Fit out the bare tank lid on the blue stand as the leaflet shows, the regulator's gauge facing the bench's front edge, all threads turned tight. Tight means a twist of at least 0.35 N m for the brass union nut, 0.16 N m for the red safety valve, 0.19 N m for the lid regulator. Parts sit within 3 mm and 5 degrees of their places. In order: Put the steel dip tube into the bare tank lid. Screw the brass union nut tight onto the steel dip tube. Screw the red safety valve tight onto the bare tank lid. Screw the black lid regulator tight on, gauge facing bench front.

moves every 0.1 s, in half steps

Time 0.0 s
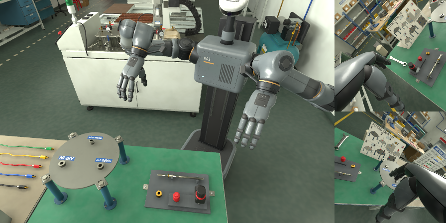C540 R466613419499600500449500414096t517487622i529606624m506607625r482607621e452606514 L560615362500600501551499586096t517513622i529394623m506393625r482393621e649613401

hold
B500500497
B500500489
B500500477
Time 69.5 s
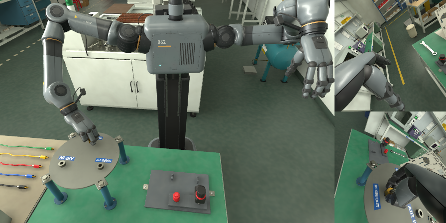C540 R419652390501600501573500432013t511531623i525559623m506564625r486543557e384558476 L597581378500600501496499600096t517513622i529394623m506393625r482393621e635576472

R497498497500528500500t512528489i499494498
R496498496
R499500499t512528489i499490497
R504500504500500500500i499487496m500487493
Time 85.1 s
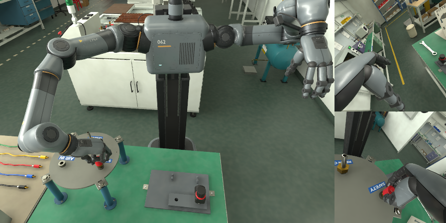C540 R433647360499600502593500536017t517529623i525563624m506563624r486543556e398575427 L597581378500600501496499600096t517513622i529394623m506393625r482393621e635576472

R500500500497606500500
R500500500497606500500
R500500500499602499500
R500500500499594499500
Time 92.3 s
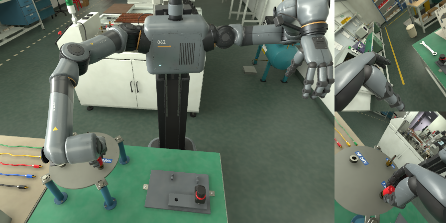C540 R433648359499600501488499599018t517529623i525563624m506564624r486543557e416575412 L597581378500600501496499600096t517513622i529394623m506393625r482393621e635576472

R500500503500602500500e470518518 Le500500500
R500500503499602499500
R500500503499602499500 L499500501
R501500501500604500500
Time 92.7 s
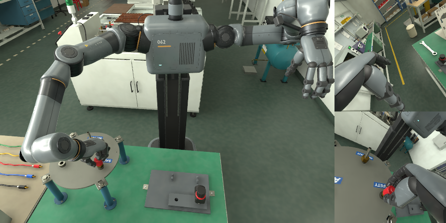C540 R433648359500600501561499579018t517529623i525563624m506564624r486543556e407579418 L597581378500600501496499600096t517513622i529394623m506393625r482393621e635576472

R501500501500604500500
R501500501499602501500
R500500500497602500500
R501500499499604499500e448466583
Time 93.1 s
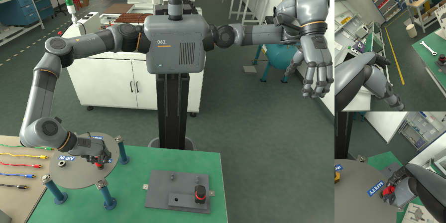C540 R433648360499600502599501513018t517529623i525563625m506564624r486543556e393576433 L597581378500600501496499600096t517513622i529394623m506393625r482393621e635576472

R501500499499604499500
R501500499499602501500
R501500499499592501500
R501500499497584500500e492462539
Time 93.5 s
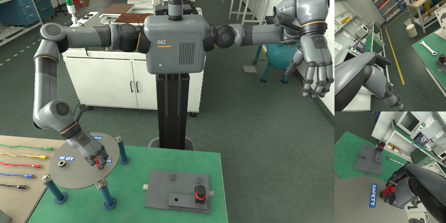C540 R434648360499600502581502441018t517529623i525563624m506564624r486543556e386568448 L597581378500600501496499600096t517513622i529394623m506393625r482393621e635576472

R501500499499568499500
R499500499499536499500
hold
hold
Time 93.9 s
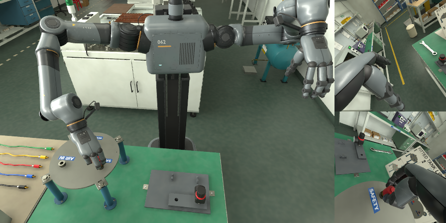C540 R434648360500600501558500419017t517529623i525563624m506564624r486543556e386564451 L597581378500600501496499600096t517513622i529394623m506393625r482393621e635576472

Rt503523492i499488496m500489495
R499500499500496500500t501510497i500495498m500495498 L499500499
R499500499500494500500t500499500i500501500m500501500
R499500499503488500500i500501500
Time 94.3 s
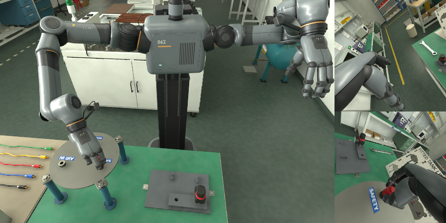C540 R434648360500600500560500420020t518528623i525564624m506564624r486543556e386564451 L597581378500600501496499600096t517513622i529394623m506393625r482393621e635576472

R500500500501458501500t500499500i500502500m500502500 L500498500
R500500500500426500500t500498500i500502500m500502500
R499502501501410499500t500496500i500504500m500505500r500500501 L500500500
R499502501500402500500t499493500i501509500m500509500r500499505
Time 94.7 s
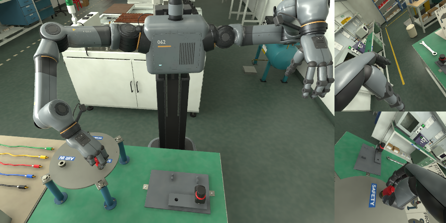C540 R434648360500600501590501456025t518525623i525567625m506567624r486543557e387569445 L597581378500600501496499600096t517513622i529394623m506393625r482393621e635576472

R500500500500398500500i501507500m500506500r500497506
R501500499500398500500r500498507
R500500497500398500500t500499500r500499505
R499500499501398501500r500500504
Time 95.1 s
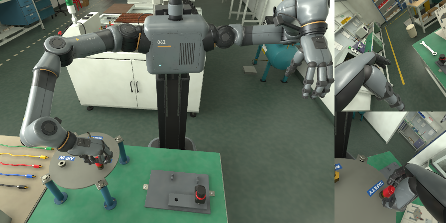C540 R433648360501600500595499532037t517520623i526574625m506573624r487540564e396576429 L597581378500600501496499600096t517513622i529394623m506393625r482393621e635576472

R500500500500398503500e569504425 Le500500500
R500500500500396503500
R499496499500396503500
R500498500502398504500
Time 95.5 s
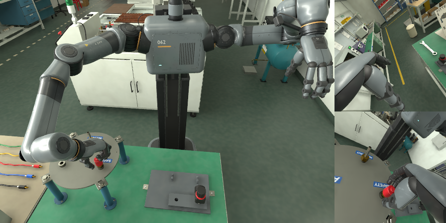C540 R433648359501600501545499589037t517520623i526574625m506573624r487540566e410577416 L597581378500600501496499600096t517513622i529394623m506393625r482393621e635576472

R500500497500398503500
R499500499500398503500
R499498499499398504500
R499498499499396504500e511452500
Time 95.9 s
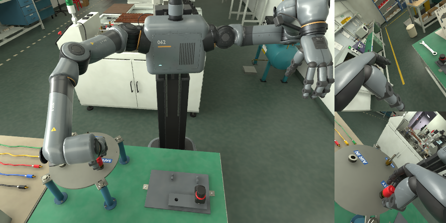C540 R433648359500600501470499596037t517520623i526574625m506573624r487540566e417573412 L597581378500600501496499600096t517513622i529394623m506393625r482393621e635576472

R499498499499396501500
R500498500499398501500
R500500500499398501500
R501500499499398501500
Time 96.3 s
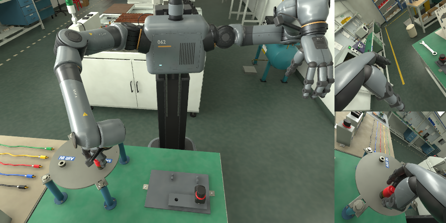C540 R433648358500600500411500546037t517520623i526574625m506573624r487540566e414563415 L597581378500600501496499600096t517513622i529394623m506393625r482393621e635576472

R501500501500398500500
R501498501500400500500
R501498501500400500500
R501500501500400500500
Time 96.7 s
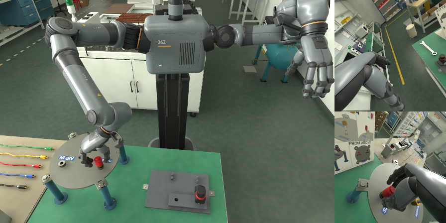C540 R433648358500600501404500471037t517520623i526574625m506573624r487540566e406556424 L597581378500600501496499600096t517513622i529394623m506393625r482393621e635576472

R501500501500398500500
R501500501499400499500
R500498503499430499500
R499498501499472499500
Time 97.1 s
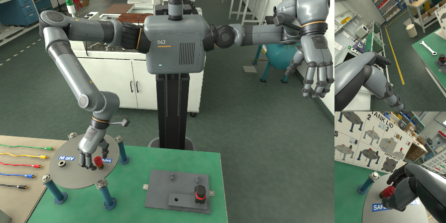C540 R434648359499600501445500417037t517520623i526574625m506573624r487540566e395555437 L597581378500600501496499600096t517513622i529394623m506393625r482393621e635576472

hold
hold
hold
hold
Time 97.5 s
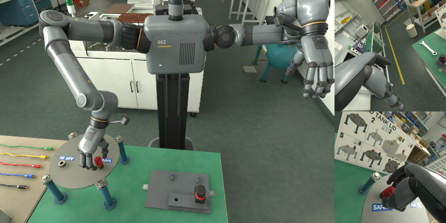C540 R434648359500600500446500416037t517520623i526574625m506573624r487540566e395555438 L597581378500600501496499600096t517513622i529394623m506393625r482393621e635576472

hold
R497500503
hold
hold
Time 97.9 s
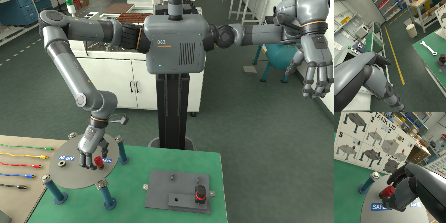C540 R433648359500600500446500416037t517520623i526574625m506573624r487540566e394555438 L597581378500600501496499600096t517513622i529394623m506393625r482393621e635576472

Rt500501500i500499500m500499500
R500500500t500505500i500495500m500495500
hold
Rt500504500i500495500m500495500
Rt500504500i500495500m500495500
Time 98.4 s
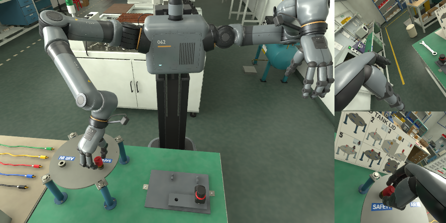C540 R433648359500600500446500416028t517524623i526569625m506568624r487540566e394555438 L597581378500600501496499600096t517513622i529394623m506393625r482393621e635576472

Ri500495500m500495500
R500500500t500504500i499495500m500495500
Rt500499500i499495500m500499500
Rt500506499i500497499m500497499
Rt501517495i499492497m500492496r500500498
Rt502524492i499489496m500489495r500500497
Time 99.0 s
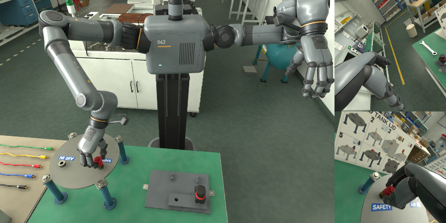C540 R433648359500600500446500416020t517527623i525564625m506564624r487540566e394555438 L597581378500600501496499600096t517513622i529394623m506393625r482393621e635576472

R500500500500530500500t502519494i499491497m500491496
R499500499500574500500t502519494i499490497m500490496r500500497e540496445
R499500499501598501500t502519494r500500497
R499500499501602501500t502522493i499489497m500489496
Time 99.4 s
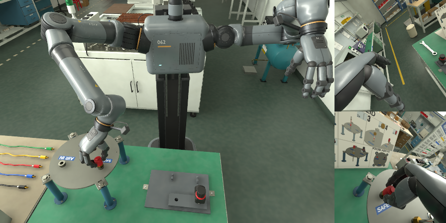C540 R433648359500600500414500449018t517528623i525563624m506564624r487540562e402555428 L597581378500600501496499600096t517513622i529394623m506393625r482393621e635576472

R497500500501602501500t503525491i499487496m500488495r500500497 L499500499
R497500500500604500500t504527490m500487494
R497500500500604500500r500501497
R497500500500602500500
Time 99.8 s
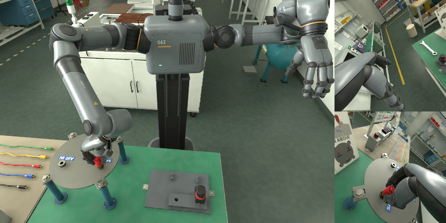C540 R433648359499600500403499525018t516528623i525563624m506563624r487540559e412562417 L597581378500600501496499600096t517513622i529394623m506393625r482393621e635575472

R496500502500602500500r500501498
R497500500500602500500
R499500501500602500500
R499500501500602500500i499487495r500502499e507534493
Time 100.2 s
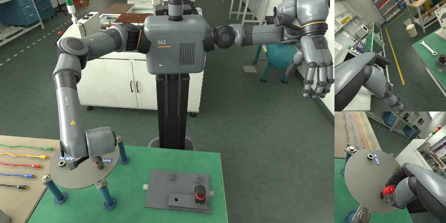C540 R433648359499600501449499586018t516529623i525563625m506564624r487541557e416571412 L597581378500600501496499600096t517513622i529394623m506393625r482393621e635576472

R497500503500604500500
R497500503499602499500
R499500501499602499500
R499500501500602500500 L500498503
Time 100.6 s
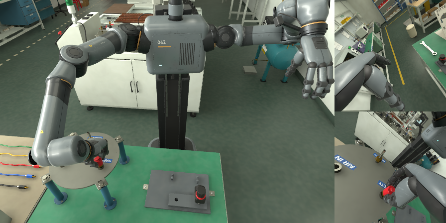C540 R433648359499600501525499597018t516529623i525563624m506564624r486543556e413578414 L597581378500600501496499600096t517513622i529394623m506393625r482393621e635576472

R499500501500602500500
R500500503497604500500
R500500503497604500500e430484566 Le500500500
R499500501499604499500
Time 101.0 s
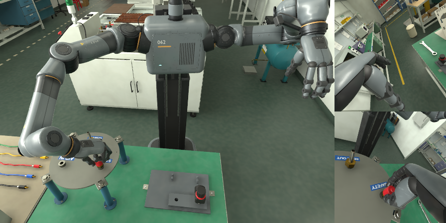C540 R433648360499600502586500551018t516529623i525563624m506564624r486543556e400577425 L597581378500600501496499600096t517513622i529394623m506393625r482393621e635576472

R500500500499602499500
R500500500497602500500
R500500500497604500500
R500500500497604500500t506526491
